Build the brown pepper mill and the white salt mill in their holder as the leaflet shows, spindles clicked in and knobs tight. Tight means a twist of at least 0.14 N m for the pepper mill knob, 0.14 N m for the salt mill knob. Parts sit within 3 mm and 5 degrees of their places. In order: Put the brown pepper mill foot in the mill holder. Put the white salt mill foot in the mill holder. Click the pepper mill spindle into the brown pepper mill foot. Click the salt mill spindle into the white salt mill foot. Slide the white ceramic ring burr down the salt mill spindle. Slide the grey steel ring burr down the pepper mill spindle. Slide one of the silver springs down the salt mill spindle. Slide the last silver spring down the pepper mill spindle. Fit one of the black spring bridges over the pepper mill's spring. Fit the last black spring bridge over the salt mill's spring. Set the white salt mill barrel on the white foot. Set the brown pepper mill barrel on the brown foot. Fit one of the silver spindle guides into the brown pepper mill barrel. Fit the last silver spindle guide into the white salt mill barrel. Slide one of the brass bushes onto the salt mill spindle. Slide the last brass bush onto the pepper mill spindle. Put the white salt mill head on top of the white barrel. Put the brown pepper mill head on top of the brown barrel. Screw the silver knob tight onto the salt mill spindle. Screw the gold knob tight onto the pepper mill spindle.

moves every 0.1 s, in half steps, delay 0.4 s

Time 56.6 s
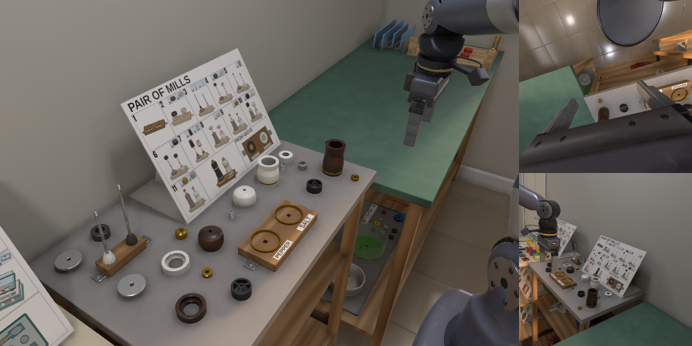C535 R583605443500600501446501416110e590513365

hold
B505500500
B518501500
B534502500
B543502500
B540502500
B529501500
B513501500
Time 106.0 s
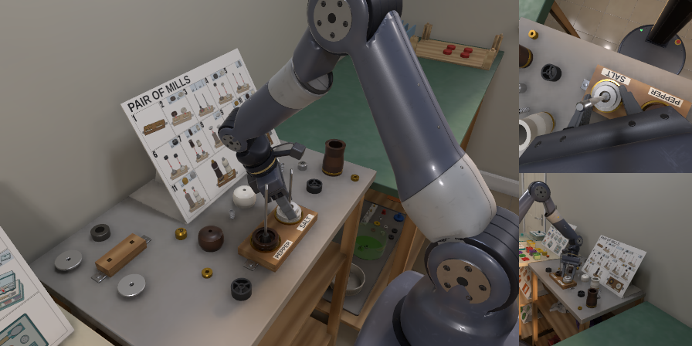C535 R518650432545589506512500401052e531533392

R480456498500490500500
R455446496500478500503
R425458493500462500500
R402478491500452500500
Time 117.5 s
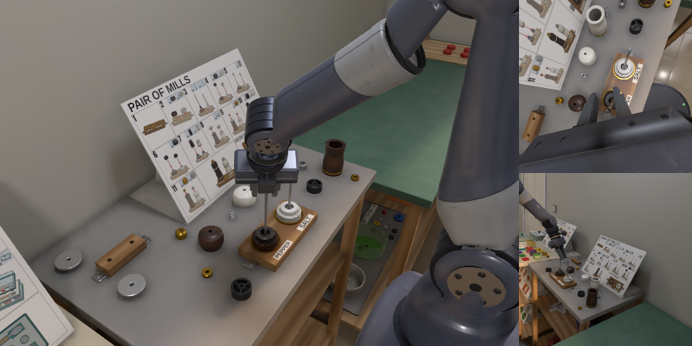C535 R502624420501589545600500498029e554513363

R456502535500536500500
R450508530501536501500
R451534523503532500500
R458564518500526500500
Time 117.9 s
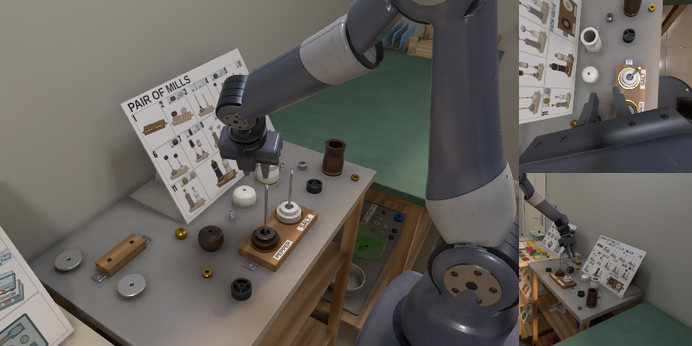C535 R497623431513589543596500472029e544518370

R475584512500516500500
R489590506501508501500
R497578500
R501556499
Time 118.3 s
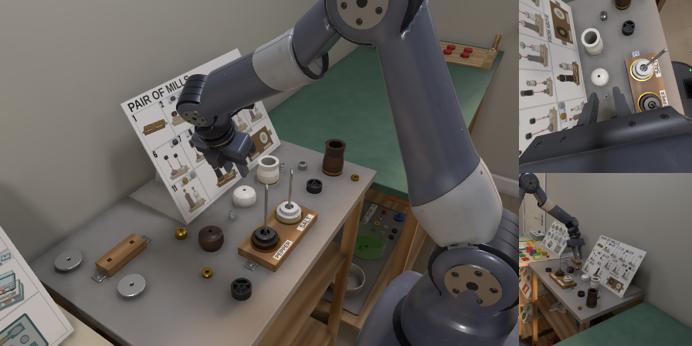C535 R487629436522589539587500451029e533524376

R501530499
hold
hold
hold
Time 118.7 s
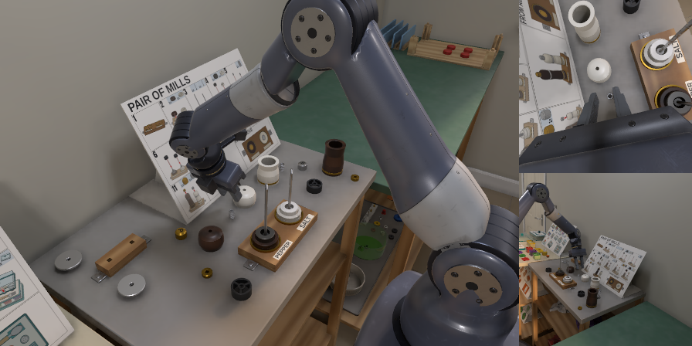C535 R484648438524589538584500446029e521535383

R503510497
R505524494
R504534496
R503532497499500499500
R501526499
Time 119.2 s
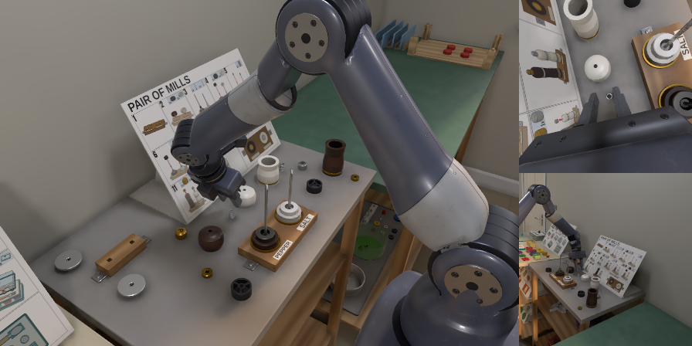C535 R484649438524589538584500446029e520536384

R501516499
hold
hold
R501498501500500500471
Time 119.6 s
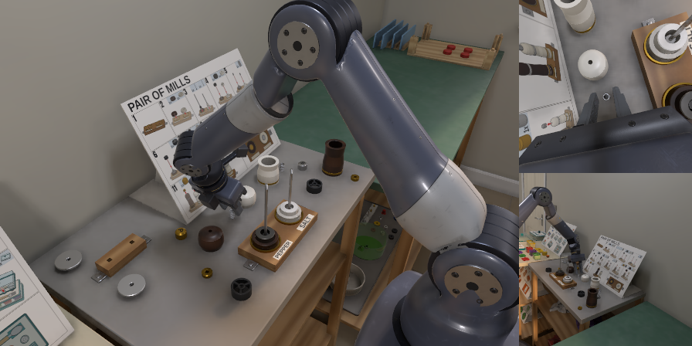C535 R485656437525589538584499446029e517540385

hold
hold
hold
hold
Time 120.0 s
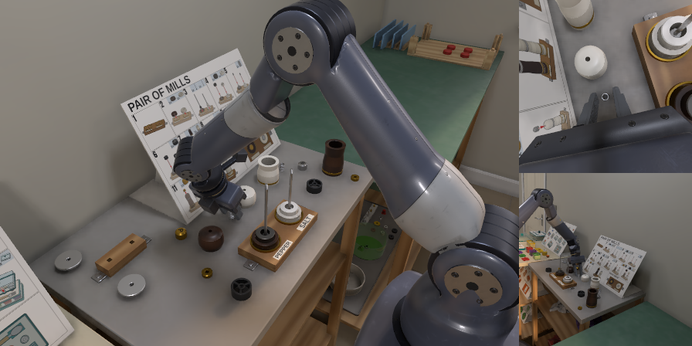C535 R485657437525589538584499446029e517540386

hold
hold
hold
R504478498501502501500
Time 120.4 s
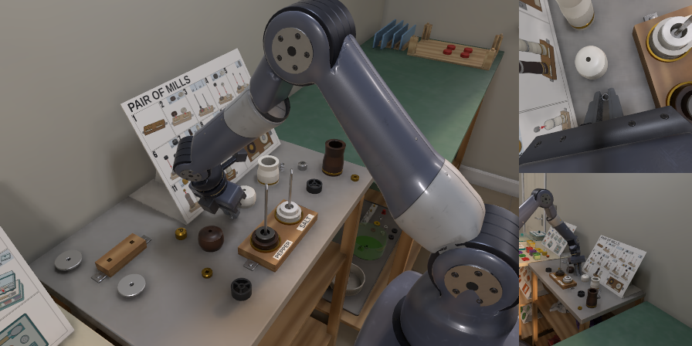C535 R485657437525589538584499446012e516540386

R508456497501506501500
R520438496500516500500
R534432496499528499500
R541436497500534500500
R542444496500536500500
R544450494500536500500
R541452494501534499500
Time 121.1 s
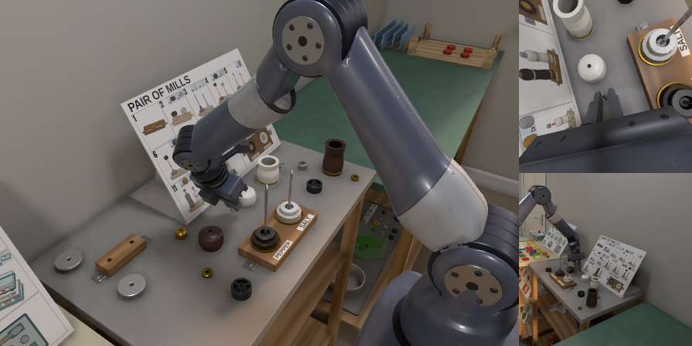C535 R487648436528589536579500439012e522534383

R541452494500534497500
R541452494499536499500
R541452494500536500500
R541454494500536500500
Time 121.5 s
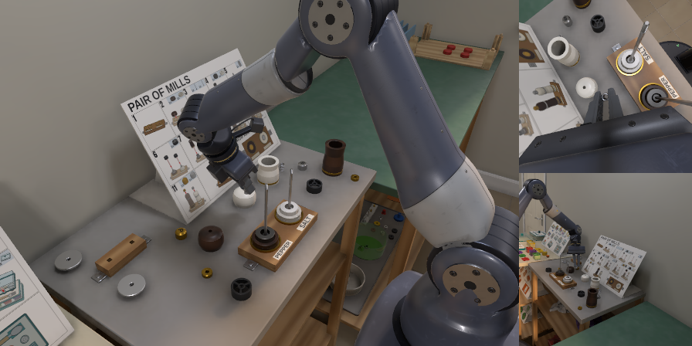C535 R495637435535589528563500422012e528530382

R539452493500534500500
R537454493500534500500
R530462495499528499500
R523474496499520499500
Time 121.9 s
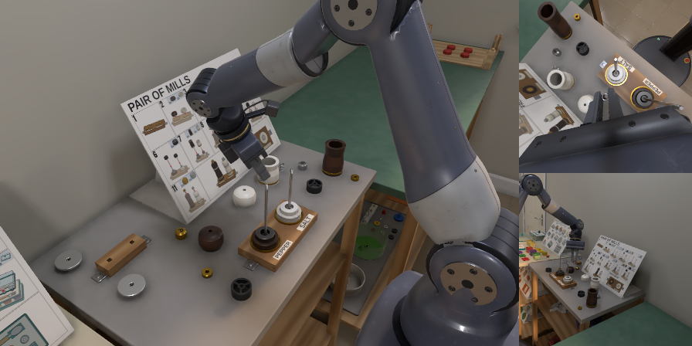C535 R504627434541589518541500409012e534525381

R513486498
hold
hold
hold
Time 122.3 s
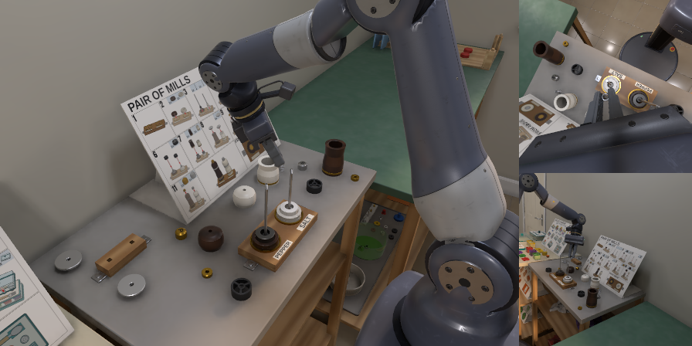C535 R512617433545589507516499401012e541522380

R514502500
R528504499
R528508499
R521516498
R513518498
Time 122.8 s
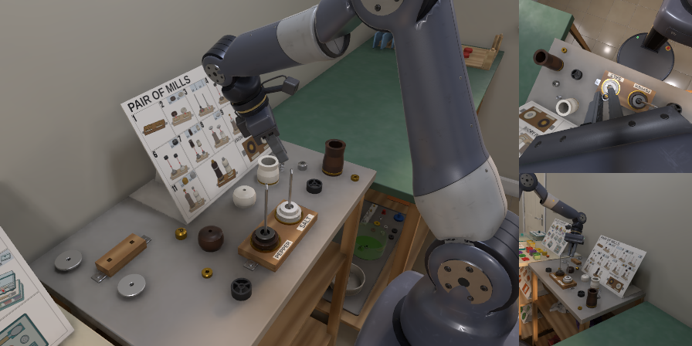C535 R513616433545589506513499401012e541522380

R506516500
R501512501
R501508501500502500500
R501504499
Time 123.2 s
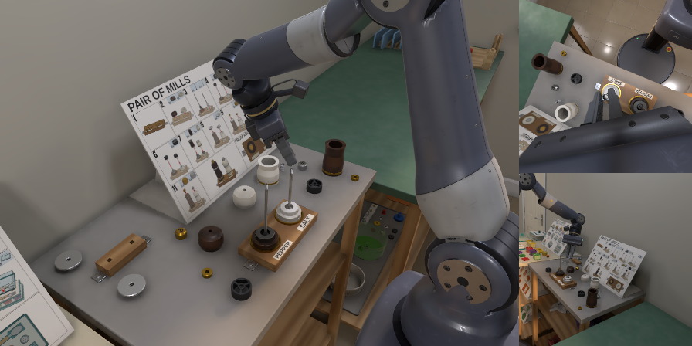C535 R518618432545589506513499401012e543521380

R501500499
hold
hold
R503516500
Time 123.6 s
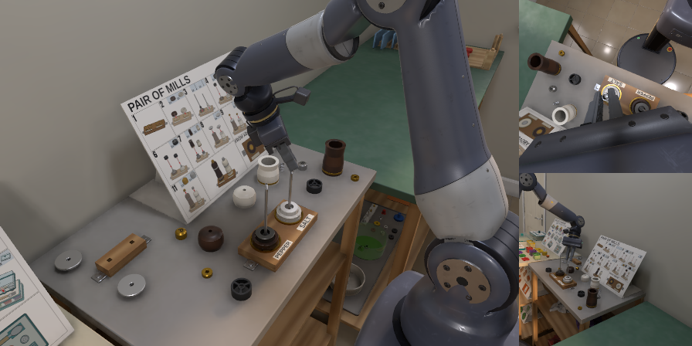C535 R518621433545589505513499401012e542522381

R503536500
R500558500
R500570500
R501576499
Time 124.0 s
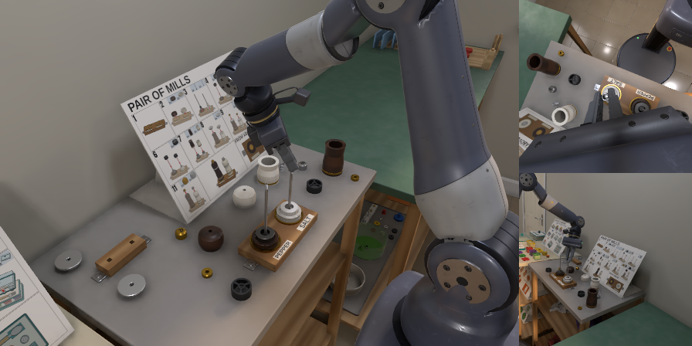C535 R518621433545589505513500401012e542521381

R501572499
R500556500
R503538500
R503522500
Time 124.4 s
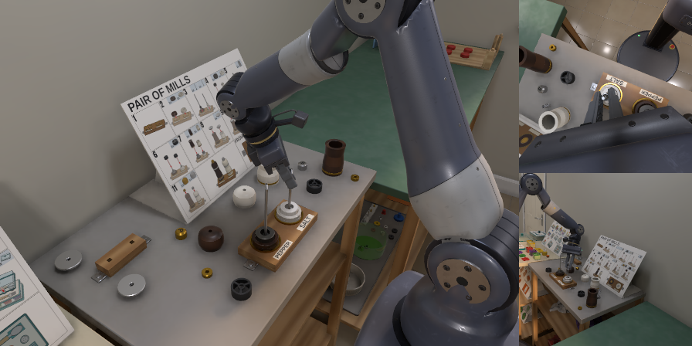C535 R518637432546589505512499401012e536527387

R501514499
hold
hold
R503500500500500500513
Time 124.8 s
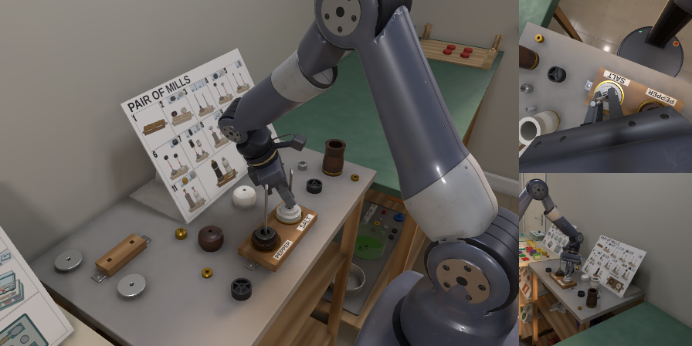C535 R518646433545589505512499401012e532531390

hold
hold
hold
R500498500
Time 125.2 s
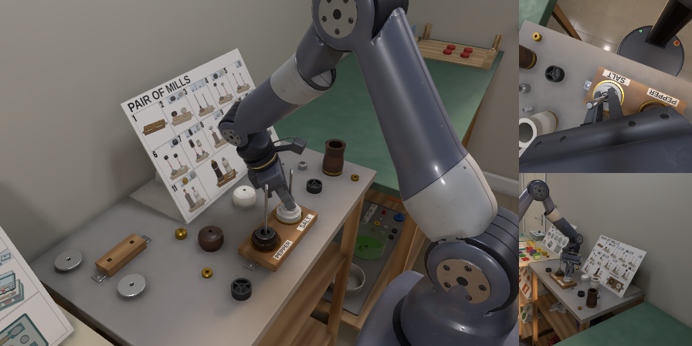C535 R518647432545589505512500401015e532531391

R500488500
R501472499
R501446499
R501420499500500500503
R501400501501504501500
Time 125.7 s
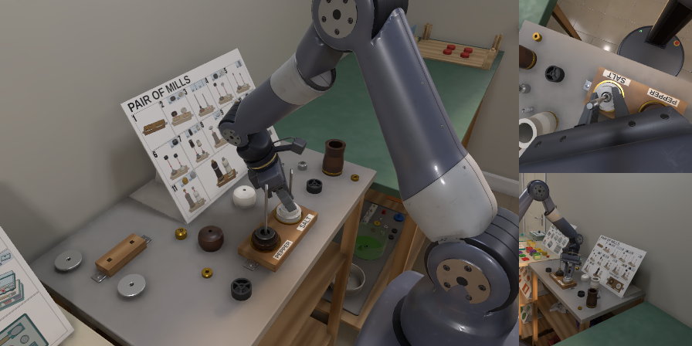C535 R518646433545589505512499401025e532531390

R502396507500514503500
R501406523500538506500
R498422537502564510500
R500456547502580513500
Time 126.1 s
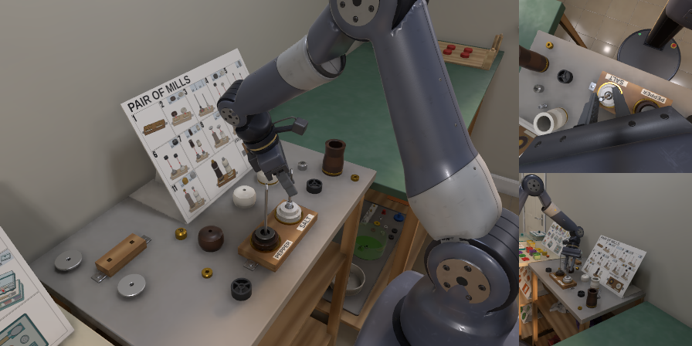C535 R518630433545589505512500401028e539524384

R500484552503586514500
R499498557508590512500
R496500557509590511500
R496500557509590508500
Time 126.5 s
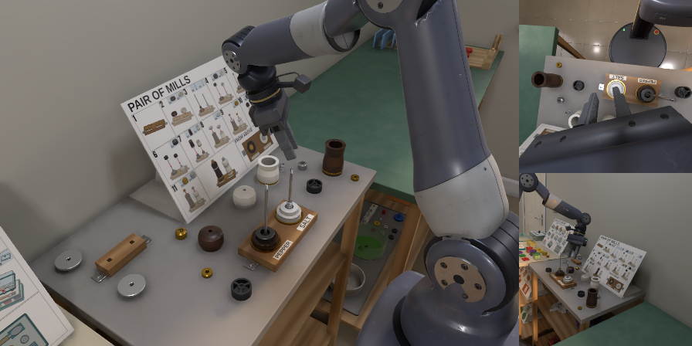C535 R518614439537592489471500404028e544523387

R498500558507590504500
R498500558504590501500
R498500558500590500500
R498500558494590500500
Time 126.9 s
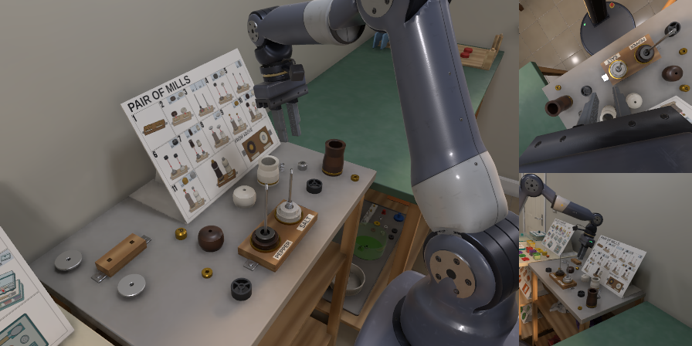C535 R517614452516596476417500444028e547528398

R498500558489590503500
R496498560487592505500
R495500561486590506500
R494518560489588509500
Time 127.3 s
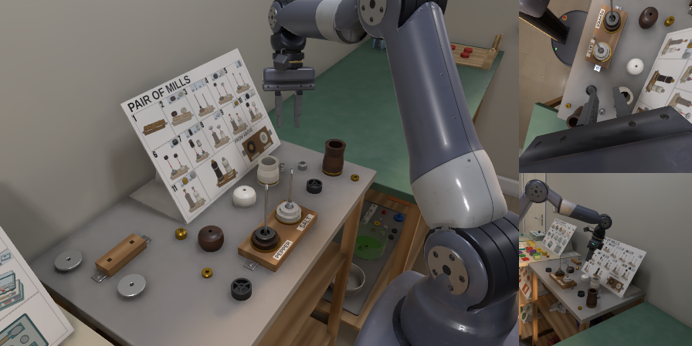C535 R516614465497595470400500509028e550534408

R495542558490584510500
R496572543495562509500
R498596526497536506500
R499606510500516503500
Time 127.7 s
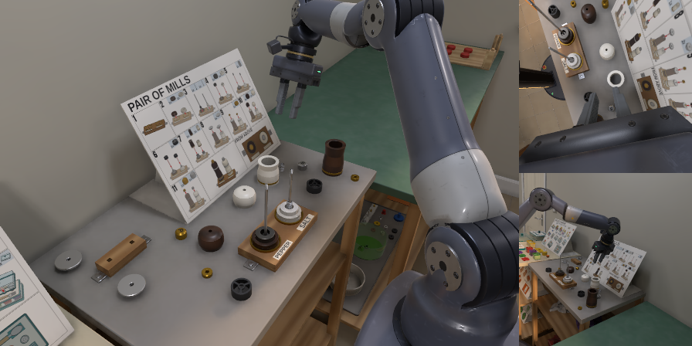C535 R515615478472592471428500569028e555541417

R501604501
R503586497
R501562499
R501534499
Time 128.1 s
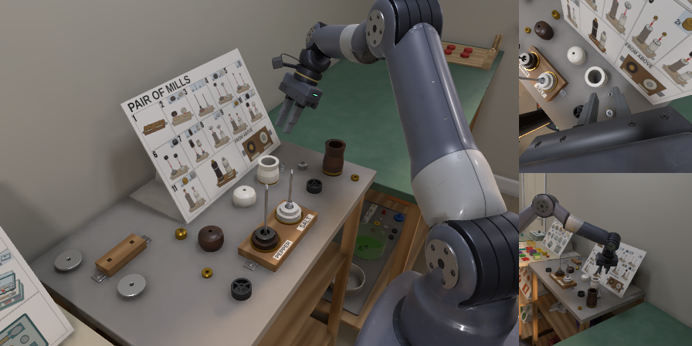C535 R514634485460589479454500589028e556548423

hold
hold
hold
hold
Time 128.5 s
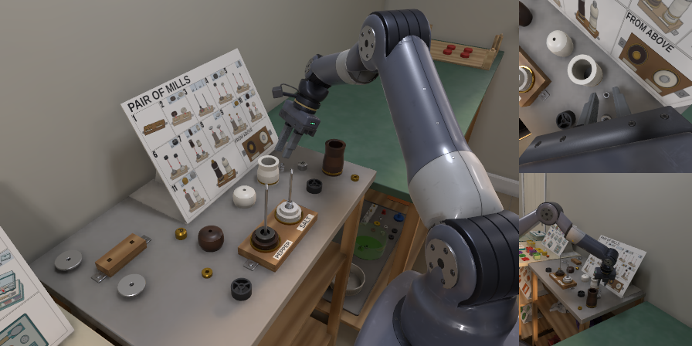C535 R515649486460589479454500589028e555554426

R500498497
R498496496
hold
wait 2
R503512497
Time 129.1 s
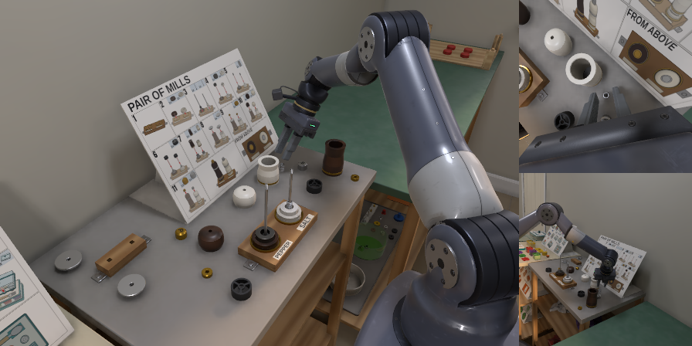C535 R514648485460589479454500589028e555554426

R503526494
R503534494
R501536496500502500500
R503528497
R501514499500500500500
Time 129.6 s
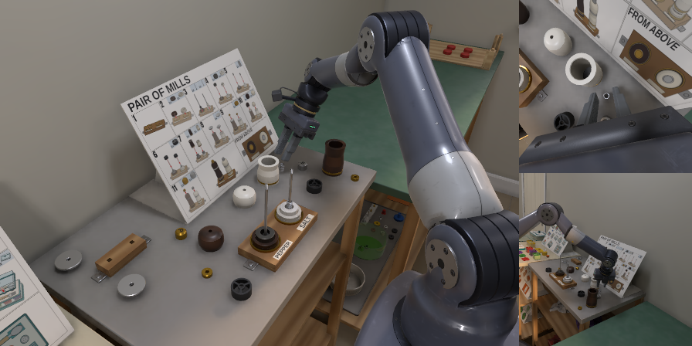C535 R515651485460589479454500589028e555555427

R501506499
hold
hold
R501496499500500500471
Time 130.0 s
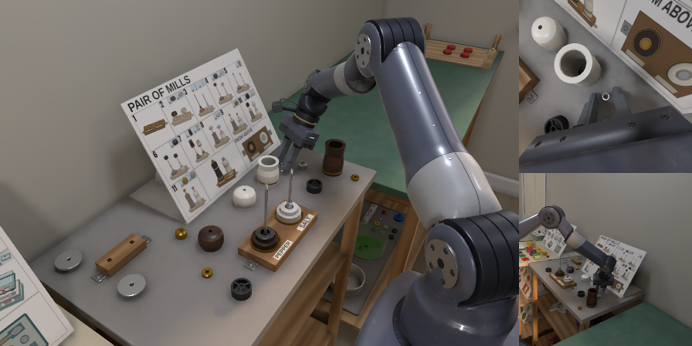C535 R515657484460589479455500589028e555557428

hold
hold
hold
hold
hold
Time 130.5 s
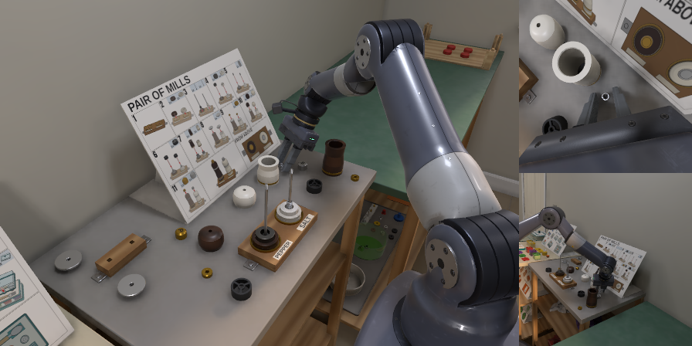C535 R515657484460589479454500589023e555558429

hold
hold
R500476497
R500450494
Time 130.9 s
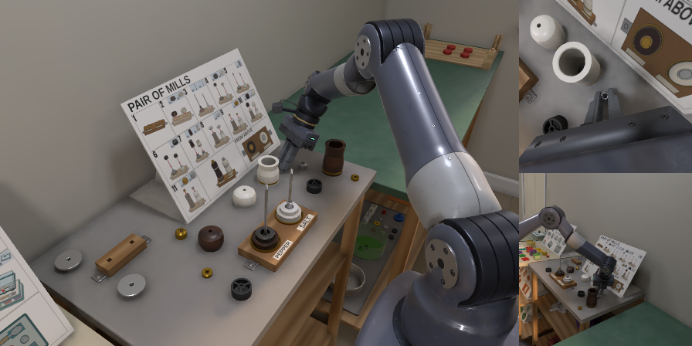C535 R515657485460589479454500589012e555558429

R498424482500502500500
R496410466500504500500
R495414444500508500500
R492426424500510500500
R491442410497512500500
R490452403497512500500
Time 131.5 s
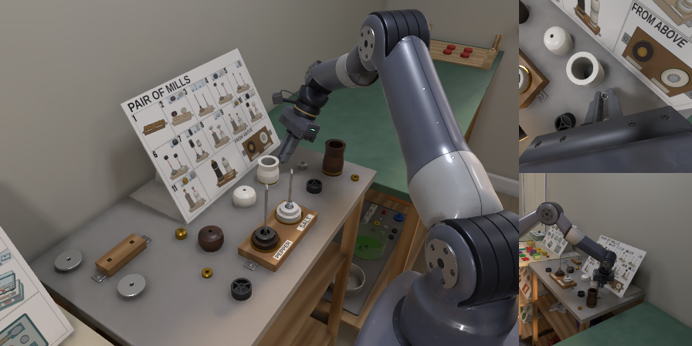C535 R514646482459589480455500589012e556547422

R488458401500514500500
R490460400500514500500
R491460398500514500500
R490460403500512500500
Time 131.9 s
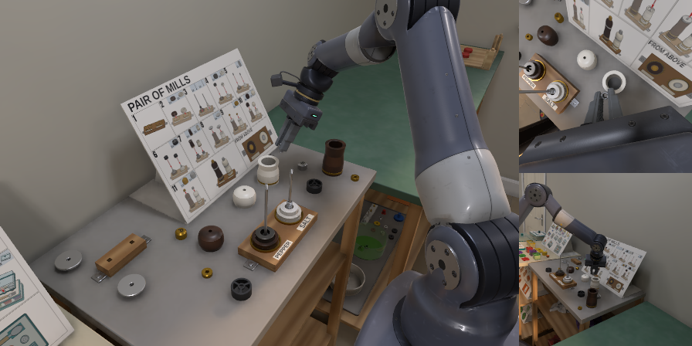C535 R513631466458589483463500593012e557530406

R488460401499512499500
R490460403497514500500
R491460401499514501500
R491462407500512500500
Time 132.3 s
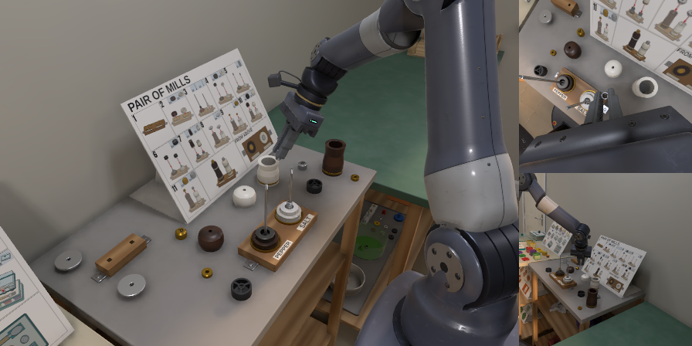C535 R510622444456589488473499596012e561518385

R493470425500510500500
R494478445
R498488470497504500500
hold
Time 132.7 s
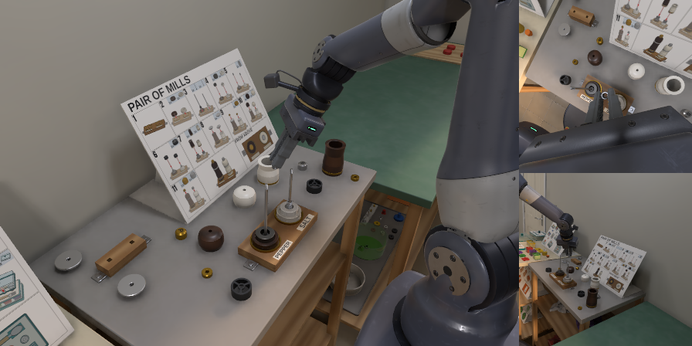C535 R508614422455589493483500599012e567511365

R501500501500500500500
hold
R500500500
R491502497
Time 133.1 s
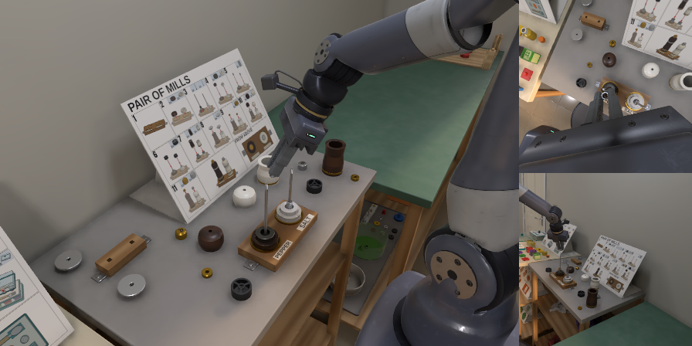C535 R506610412455589494488500599012e571510357

R484504493
R484510493
R491514495
R497516497
